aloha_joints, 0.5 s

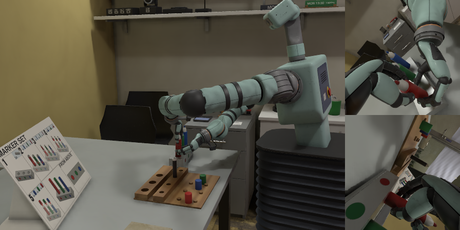R joints 69 18 -84 87 -15 -34 22, 512 168 66, 90 28 -34, -30 95 0, 20, tips 13 21 104, 20 54 106, 5 54 105. L joints 72 67 -70 101 -92 52 134, 515 167 116, 0 0 -100, -31 95 0, 22, tips 13 -20 104, 20 -56 105, 6 -54 105. Torso joints 196. Base. Camera -231 1541 610, 48 -85 -24, -88 -48 -3
[1.252, 1.169, -1.214, 1.758, -1.604, 0.914, 2.345, 0.28, 0.013, -0.020, 0.104, 0.020, -0.056, 0.105, 0.006, -0.054, 0.105, 1.200, 0.315, -1.471, 1.511, -0.262, -0.588, 0.384, 0.25, 0.013, 0.021, 0.104, 0.020, 0.054, 0.106, 0.005, 0.054, 0.105, 0.196, 0.000, 0.000, 0.000]

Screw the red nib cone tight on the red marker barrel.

[1.252, 1.169, -1.213, 1.758, -1.605, 0.914, 2.345, 0.06, 0.014, -0.030, 0.102, 0.019, -0.050, 0.103, 0.005, -0.048, 0.102, 1.201, 0.315, -1.471, 1.510, -0.261, -0.589, 0.383, 0.06, 0.013, 0.036, 0.100, 0.018, 0.045, 0.103, 0.005, 0.047, 0.103, 0.196, 0.000, 0.000, 0.000]
